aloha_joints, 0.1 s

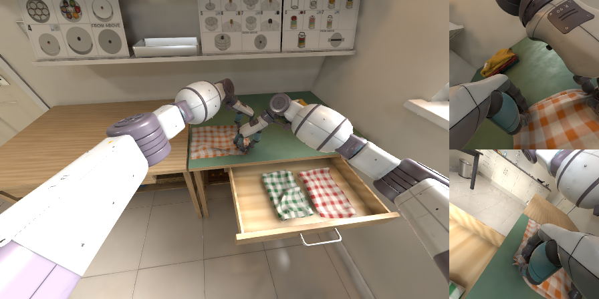R joints 82 46 -51 91 98 -74 -57, 734 -194 799, 0 7 -100, 4 100 7, 5, tips 22 49 150, 29 72 152, 6 77 152. L joints 108 -3 -80 38 101 -62 -54, 891 -217 800, 0 2 -100, -7 100 2, 7, tips 22 -49 150, 29 -76 153, 6 -78 153. Torso joints 372. Base. Head -9 46. Camera 234 -12 1324, 69 -10 -72, -15 -99 0
[1.882, -0.047, -1.396, 0.669, 1.768, -1.081, -0.938, 0.06, 0.022, -0.049, 0.150, 0.029, -0.076, 0.153, 0.006, -0.078, 0.153, 1.429, 0.811, -0.886, 1.584, 1.705, -1.295, -0.993, 0.04, 0.022, 0.049, 0.150, 0.029, 0.072, 0.152, 0.006, 0.077, 0.152, 0.372, 0.000, 0.000, 0.000, -0.150, 0.799]

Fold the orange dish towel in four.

[1.880, -0.045, -1.398, 0.665, 1.764, -1.085, -0.944, 0.00, 0.022, -0.053, 0.149, 0.029, -0.068, 0.151, 0.006, -0.074, 0.152, 1.428, 0.805, -0.889, 1.579, 1.701, -1.293, -0.993, 0.00, 0.023, 0.052, 0.149, 0.029, 0.070, 0.152, 0.006, 0.075, 0.153, 0.372, 0.000, 0.000, 0.000, -0.152, 0.799]
